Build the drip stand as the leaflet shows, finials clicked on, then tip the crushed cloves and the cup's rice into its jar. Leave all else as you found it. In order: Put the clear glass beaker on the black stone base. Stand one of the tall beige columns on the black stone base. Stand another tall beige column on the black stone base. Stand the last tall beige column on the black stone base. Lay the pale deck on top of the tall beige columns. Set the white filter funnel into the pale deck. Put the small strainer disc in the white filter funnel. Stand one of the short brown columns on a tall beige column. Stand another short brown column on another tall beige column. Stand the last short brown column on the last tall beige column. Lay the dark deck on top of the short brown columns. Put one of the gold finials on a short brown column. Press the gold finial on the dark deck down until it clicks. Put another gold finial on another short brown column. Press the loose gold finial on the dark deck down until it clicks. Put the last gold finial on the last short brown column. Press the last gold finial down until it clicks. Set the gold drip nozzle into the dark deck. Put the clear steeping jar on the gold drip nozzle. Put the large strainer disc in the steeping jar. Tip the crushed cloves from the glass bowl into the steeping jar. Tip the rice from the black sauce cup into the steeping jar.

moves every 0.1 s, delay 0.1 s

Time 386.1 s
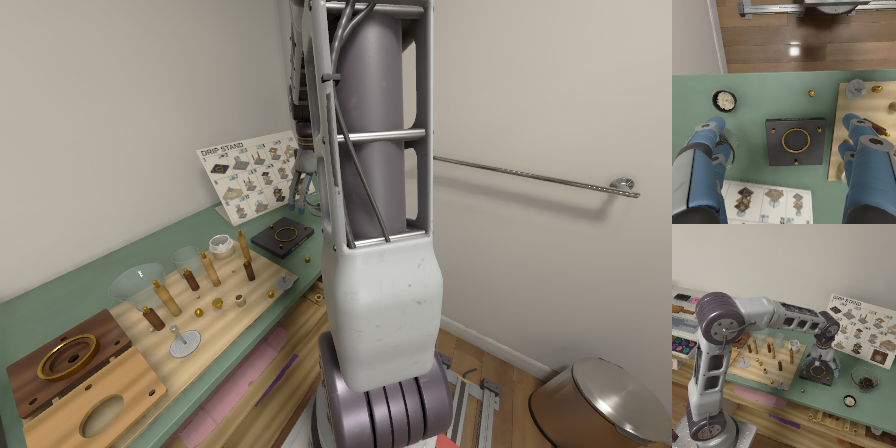C536 R482582397500600499444499417126t518426647i518574647m482574647r482426647e503477315 E444536

hold
E510502
E535506
E569512
E599517
E615520
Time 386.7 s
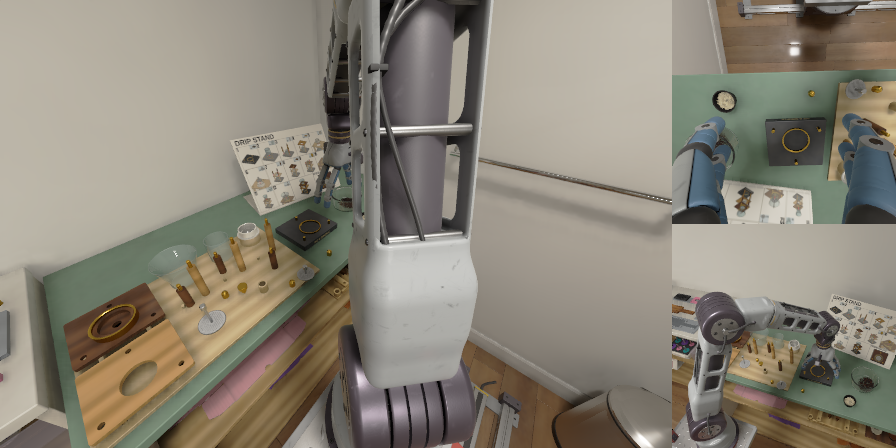C537 R511581398500600499431499427126t518426647i518574647m482574647r482426647e517477314 E453538

E612520
E588516
E554510
hold
hold
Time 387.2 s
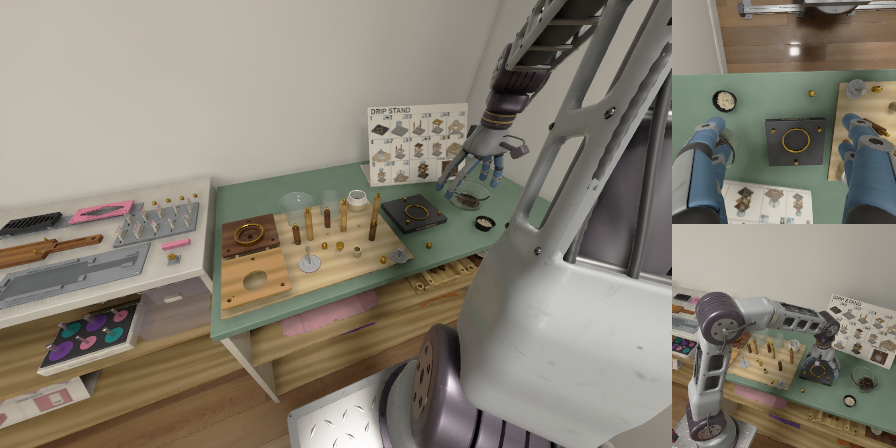C542 R587579375499600500406499467126t518426647i518574647m482574647r482426647e555475297 E481542

hold
hold
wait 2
R498494501500501500500t500502500i500498500m500498500r500502500
R493489502500502500500t500506500i500494500m500494500r500506500
R478491507500507500500t500509500i500491500m500491500r500509500
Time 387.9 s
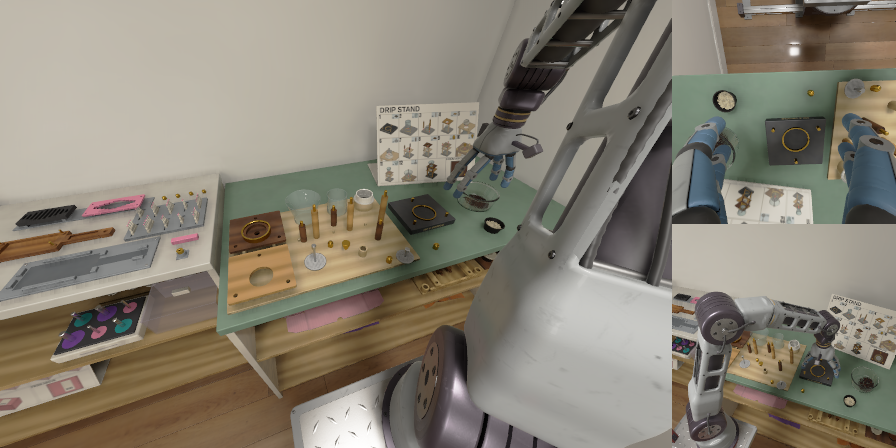C542 R589578374499600500405499470126t518427647i518572647m482572647r482427647e556475296 E482543

R463498513500513500500t500510500i500490500m500490500r500510500
R452502517500516500500t500510500i500490500m500490500r500510500
R448504518500517501500t500507500i500489500m500489500r500511500
R445505518500518501500t500506500i500489500m500489500r500511500
R445504518500519501500t500505500i500489500m500489500r500511500
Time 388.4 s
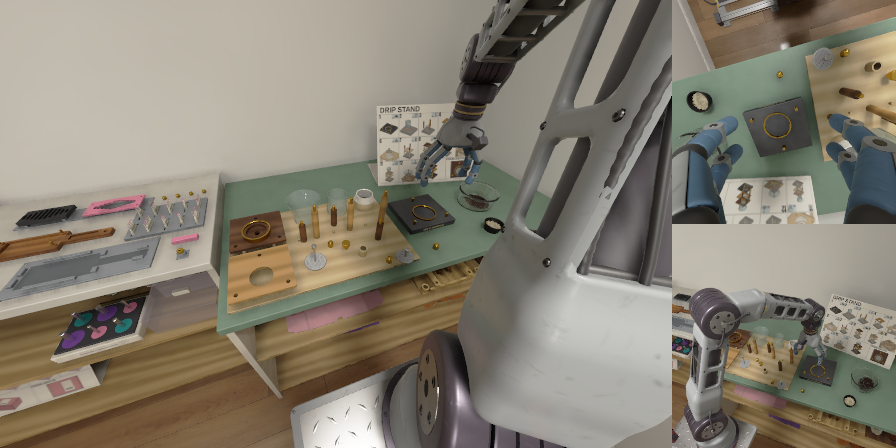C542 R568577381499600499400499494099t518442647i518557647m482557647r482443647e549475297 E482543

R446504518501518501500t500506500i500496500m500496500r500504500
R447504518501518501500t500507500i500496500m500496500r500504500
R446504518500518501500t500501500i500499500m500499500r500501500
R446505519500519501500t500509500i500480498m500480498r500520498
R446505518500519501500t500498500i500500499m500500499r500500499
